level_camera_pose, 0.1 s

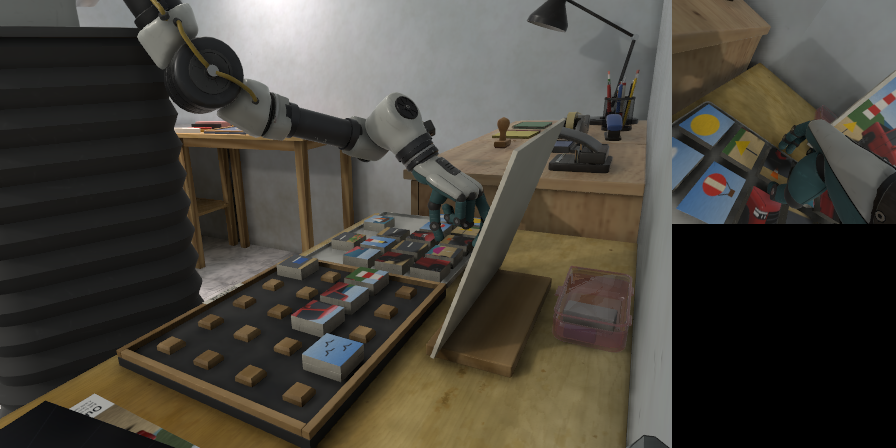R 193 262 748, 2 100 -1, 85 -2 -53, 50, tips 15 14 124, 23 79 125, 7 80 125, -10 40 66, -22 39 60. Base. Camera 292, -2 29 96, 100 5 0
R548565437502600499585498447050t500500500i500500500m500500500r500500500l500500500 B500500500

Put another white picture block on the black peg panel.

R548566437502600499585498447050t500499500l500500499
